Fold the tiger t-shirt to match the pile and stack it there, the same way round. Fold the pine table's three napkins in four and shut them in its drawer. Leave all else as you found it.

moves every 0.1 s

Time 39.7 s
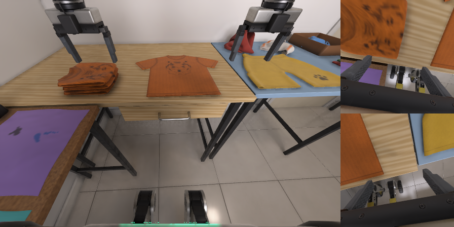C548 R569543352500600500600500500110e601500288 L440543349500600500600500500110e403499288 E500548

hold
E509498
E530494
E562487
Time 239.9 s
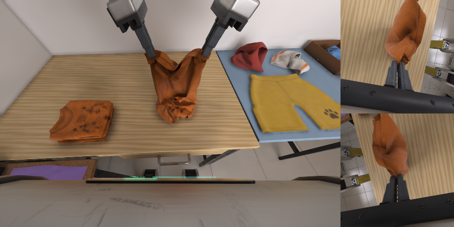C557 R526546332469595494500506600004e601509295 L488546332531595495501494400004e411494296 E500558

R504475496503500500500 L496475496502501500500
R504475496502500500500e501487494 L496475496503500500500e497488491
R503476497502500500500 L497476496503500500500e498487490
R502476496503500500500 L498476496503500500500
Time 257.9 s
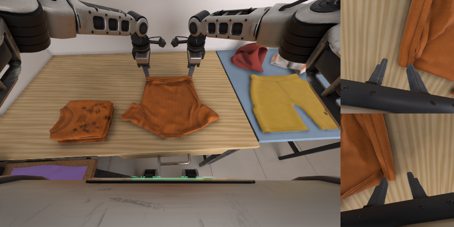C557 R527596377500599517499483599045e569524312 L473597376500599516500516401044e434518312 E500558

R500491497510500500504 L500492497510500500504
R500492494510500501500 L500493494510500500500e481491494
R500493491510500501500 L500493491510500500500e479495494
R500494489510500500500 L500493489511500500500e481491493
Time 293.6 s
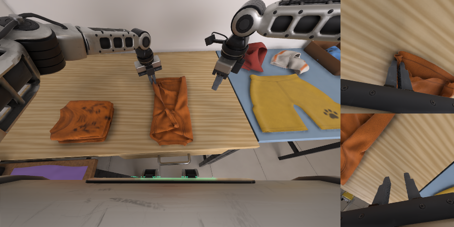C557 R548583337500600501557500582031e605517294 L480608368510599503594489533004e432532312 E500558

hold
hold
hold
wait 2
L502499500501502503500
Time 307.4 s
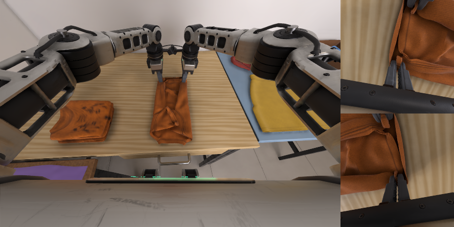C557 R519607371491600497499503600005e560536312 L489607371509600497501497400006e448538312 E500558

R500503497 L499504496
hold
hold
hold
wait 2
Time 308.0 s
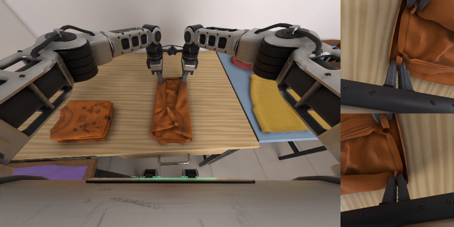C557 R519607370491600497499503600005e561536312 L489607371510599497501496400006e447537312 E500558

R500496494501500500500 L500498494501500501500
R501491490 L500492490
R501487489502500500500 L499489489502500500500
R500487489502500500500 L499487489502500500490
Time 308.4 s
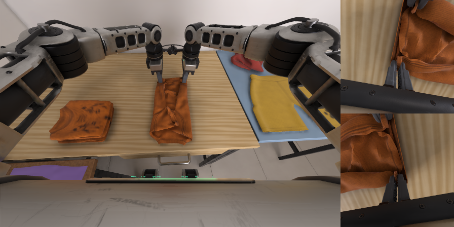C557 R519604366491600499499501600005e567533312 L489604367509600499501499400006e441535312 E500558

R500487489502500500500 L500486488502500500500
R500487488502500500500 L500487488502500500500
R501486488502500500500 L499487488502500500500
R501486488502500500500 L500486487502500500500
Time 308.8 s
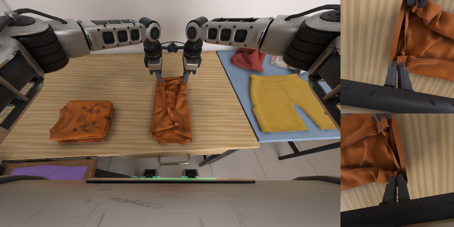C557 R519598361491600502499498600005e575528310 L489598362509600502500502400005e433530312 E500558

R500486487502500500500 L500485487502500500500
R500486487502500500500 L500485487502500500500
R501485487503500500500 L500485487502500500500
R501485486503500500500 L499485487503500500500
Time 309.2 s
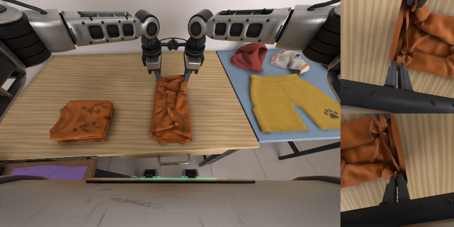C557 R520591356491599506499493600005e581524309 L489592356509599506500506400005e427526310 E500558

R500484486502500500500 L500485486503500500500e488487496
R500484486502500500500 L500485486502500500500e490486496
R501484486503500500500 L500485485502500500500
R501485485503500500500e509488495 L499484485503500500500
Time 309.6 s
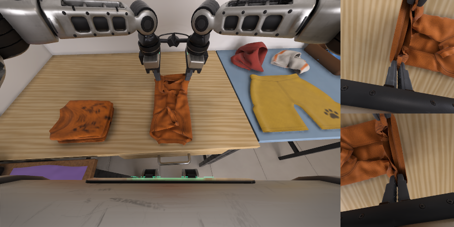C557 R520584349491599511499489599005e586519306 L489585350509599510500510401005e422521309 E500558

R500484485503500500500e507485495 L499483485503500500500
R500484485502500500500e507488495 L500484485503500500500
R501484485502500500500 L500484485
R501484485503500500500 L500484485503500500500
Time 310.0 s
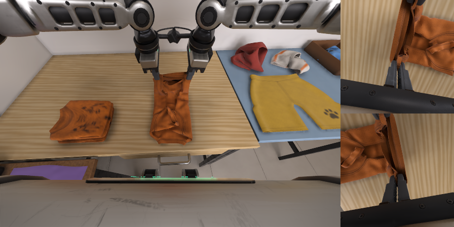C557 R520577343491598515499485599005e590514304 L489578343509599514500514401005e418516307 E500558

R500485485503500500500 L500485485503500500500
R500485485503500500500 L500485485503500501500
R500486485503500500500 L500486485503500501500
R500488484503500500500 L500487484503499500500
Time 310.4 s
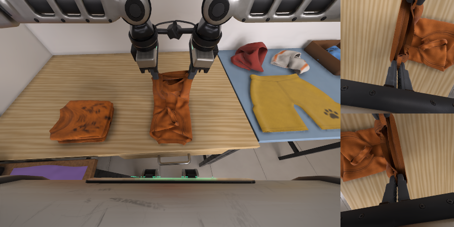C557 R520571336491598520499480598005e593510301 L489571337508598519500519402005e415512305 E500558

R500491484503500500500 L500490484503499500500
R500493484503500500500 L500494484503500500500
R500498485502500500500 L500499484503500500500
R500502485502500500500 L500502485503500500500
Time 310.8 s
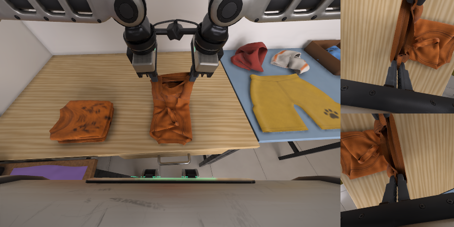C557 R520568329491597524499475597005e595508299 L489568329509597524501524403005e413510303 E500558

R500506484503500500500e501498498 L500506485503500500500
R500508485503500500500e501497498 L500508485503500500500
R500506491 L500506490
hold
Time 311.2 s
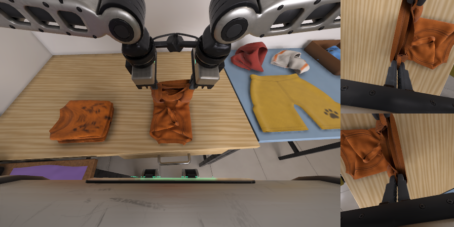C557 R520570323491596528499472596005e596507299 L489570324509596528501528404005e412510303 E500558

hold
hold
hold
R500505493 L500505494
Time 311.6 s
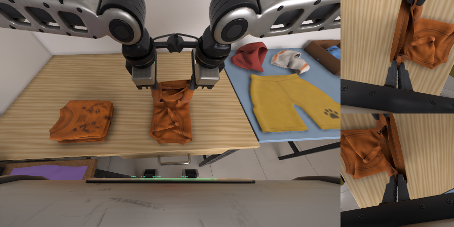C557 R520570323491596528499472596005e596507298 L489571323509596528501528404005e412510303 E500558

R501511487 L500511487e502501501
R501513484 L500513484499500500500e502501501
R500513484499500500500 L500513484
R500514485 L500514485
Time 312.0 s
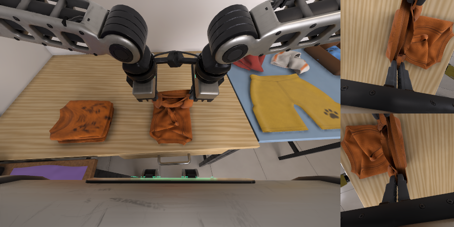C557 R520576316491596527499473596005e596509299 L489577317509596527501527404005e413511303 E500558

R500514485499500500500 L500514485499500500500
R500514485 L500513485
R500513485499500500500 L500513485499500500500
R500513485 L500514485
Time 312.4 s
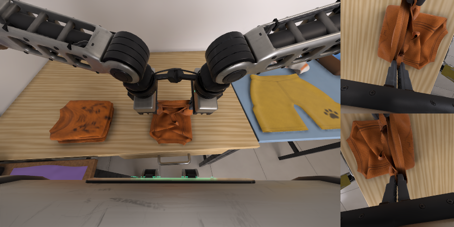C557 R520582310491596526499474597005e596512300 L489583310509596525501525403005e414514304 E500558

R500514486499500500500 L500514485499500500500
R500513487498500499500 L500513486
R500513486 L500512487499500500500
R500513486499500500500 L500513486
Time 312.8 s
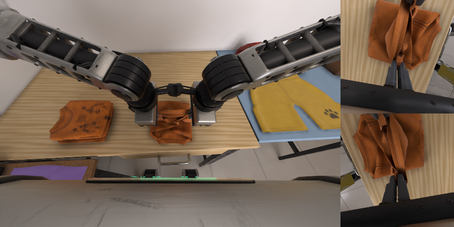C557 R520588304491597524499476597005e594516302 L489588304509597524501524403005e415518306 E500558

R500513487 L500512487
R501512488499500500500 L500512487499500500500
R500512487 L500512487
R500512487499500500500 L500511488499500500500
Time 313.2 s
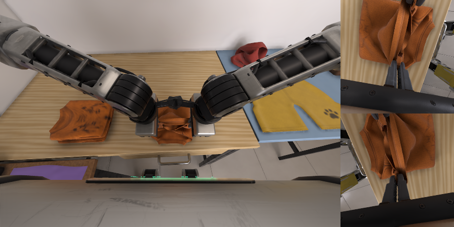C557 R520594298491597523499477597005e592520303 L489594298509597523501523403005e417522307 E500558

R500511488 L500511488
R500510489499500500500 L500511489499500500500
R500511489e494507503 L500511489
R501511490499500500500e495505502 L500510489499500500500e507506504
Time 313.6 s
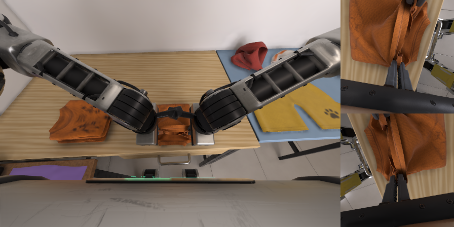C557 R520598293491597522499478598005e590523305 L489598293509597521501521402005e419525308 E500558

R501508491499500500500 L500509490
R500505494 L500505494
hold
R500500500 L500500500
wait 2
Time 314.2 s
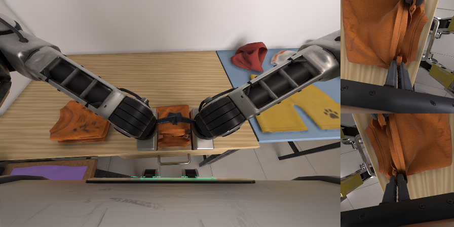C557 R520600291491597521499479598005e589525305 L489601291509597521501521402005e421527309 E500558

R500502499 L500502500
R500505499 L500504500
R500505499 L500505499
R500503499500500500504 L500504498500500501510
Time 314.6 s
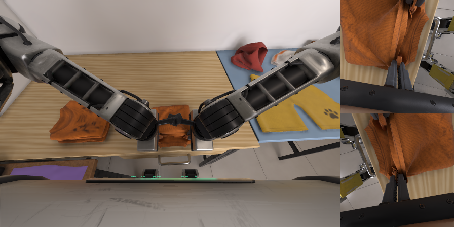C557 R520602291491597521499479598005e589526305 L489602291509597521501521402005e421528309 E500558

R500502498499500500500 L500502498499500501504
R501501498499500500508 L500500499498500500511
R500500499499500500500 L499500499
R500500498498500500508 L499500498499500500514
